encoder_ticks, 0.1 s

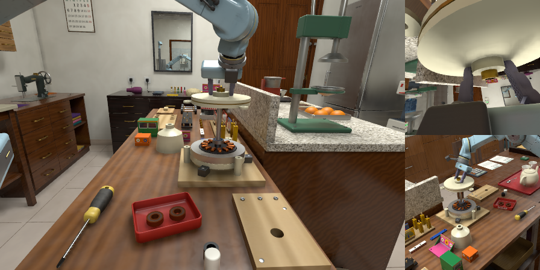R joints 4 51 -25 70 37 74 61, 731 -100 246, 34 42 -84, -78 63 0, 47. Torso joints 582. Base. Camera 323 -576 312, 53 79 -31, 84 -55 2
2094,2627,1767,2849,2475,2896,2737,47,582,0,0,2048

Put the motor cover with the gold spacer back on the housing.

2096,2635,1773,2861,2489,2880,2726,37,582,0,0,2048
